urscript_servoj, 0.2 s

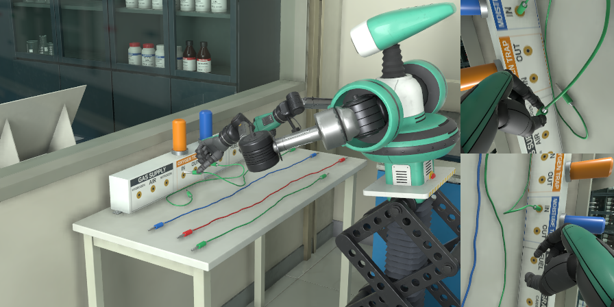R joints 67 44 -67 109 27 -71 3, 589 -158 905, 41 -51 -76, 71 70 -9, 16, tips 15 25 124, 15 69 125, 6 44 74, -10 40 66, -21 39 59. L joints 74 32 -76 89 24 -72 3, 644 154 875, 35 64 -68, -76 62 20, 1, tips 13 -34 125, 17 -56 127, 6 -45 63, -10 -43 56, -22 -42 51. Torso joints 232. Base. Camera -616 1866 1574, 53 -80 -29, -83 -55 0
servoj([1.1655, 0.7729, -1.1626, 1.9020, 0.4787, -1.2470, 0.0465]) # right
rq_move(213) # right
set_thumb([0.015, 0.025, 0.124]) # right
set_index([0.015, 0.069, 0.125]) # right
set_middle([0.006, 0.044, 0.074]) # right
set_ring([-0.010, 0.040, 0.066]) # right
set_little([-0.021, 0.039, 0.059]) # right
servoj([1.2876, 0.5607, -1.3261, 1.5606, 0.4198, -1.2575, 0.0450]) # left
rq_move(252) # left
set_thumb([0.013, -0.034, 0.125]) # left
set_index([0.017, -0.056, 0.127]) # left
set_middle([0.006, -0.045, 0.063]) # left
set_ring([-0.010, -0.043, 0.056]) # left
set_little([-0.022, -0.042, 0.051]) # left
set_torso([0.232])
set_base([0.000, 0.000, 0.0000])

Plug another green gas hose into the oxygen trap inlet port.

rq_move(212) # right
set_little([-0.022, 0.039, 0.059]) # right
servoj([1.3027, 0.6084, -1.3297, 1.5927, 0.5566, -1.1210, -0.1884]) # left
rq_move(254) # left
set_thumb([0.016, -0.052, 0.119]) # left
set_index([0.019, -0.037, 0.119]) # left
set_middle([0.006, -0.044, 0.063]) # left
set_little([-0.021, -0.041, 0.051]) # left
set_base([0.000, 0.000, -0.0001])
